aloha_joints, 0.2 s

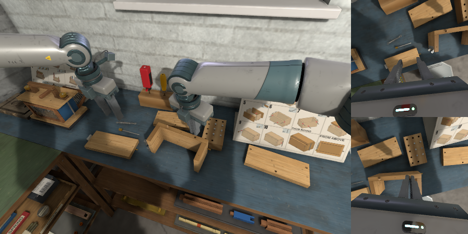R joints 103 11 -103 94 89 -81 105, 638 13 155, 22 -8 -97, -38 -92 -1, 6. L joints 121 51 -121 108 -79 73 -139, 603 318 195, 12 -2 -99, -18 -98 0, 50. Torso joints 712. Base. Camera 226 -61 636, 67 24 -70, 30 -95 -4
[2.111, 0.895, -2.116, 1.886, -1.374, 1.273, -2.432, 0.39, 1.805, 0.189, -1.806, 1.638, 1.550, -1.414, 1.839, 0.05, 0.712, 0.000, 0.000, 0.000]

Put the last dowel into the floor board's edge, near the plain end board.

[2.111, 0.895, -2.116, 1.885, -1.374, 1.273, -2.432, 0.39, 1.797, 0.189, -1.811, 1.643, 1.540, -1.408, 1.847, 0.00, 0.712, 0.000, 0.000, 0.000]
